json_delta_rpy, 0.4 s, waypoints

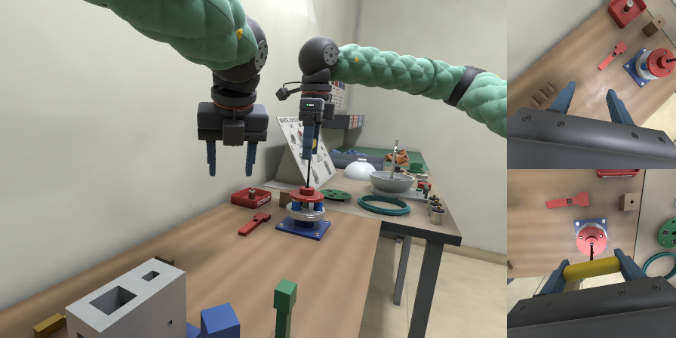R 601 -310 193, 1 0 -100, 19 -98 0, 79. L 678 -98 177, 26 -33 -91, -78 -63 0, 56. Camera 393 293 283, 50 -84 -22, -85 -52 4

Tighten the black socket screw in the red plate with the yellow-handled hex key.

{"right": {"position": {"x": 0.1, "y": -0.7, "z": -5.2}, "rotation": {"roll": 0.2, "pitch": 0.3, "yaw": -37.9}, "grip": 0.63}, "left": {"position": {"x": 0.1, "y": -0.3, "z": -0.1}}}
